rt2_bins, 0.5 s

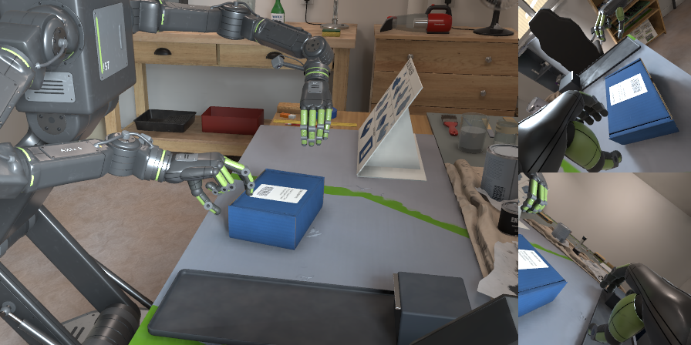R 395 -216 876, 56 11 -82, 81 16 57, 59, tips 15 10 124, 24 84 125, 6 84 125, -10 40 66, -22 39 59. L 525 130 890, 0 -8 -100, -1 100 -8, 59, tips 15 -10 124, 21 -84 125, 4 -84 125, -13 -84 121, -27 -86 109. Base. Camera 567 -1153 1324, -12 92 -38, 99 13 0

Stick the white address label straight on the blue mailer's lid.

0 128 128 128 128 128 128 97 128 128 128 128 128 128 128 128 128 128 128 128 128 128 128 130 130 129 128 128 128 97 128 128 128 128 128 128 128 128 128 128 128 128 128 128 128 128 128 128
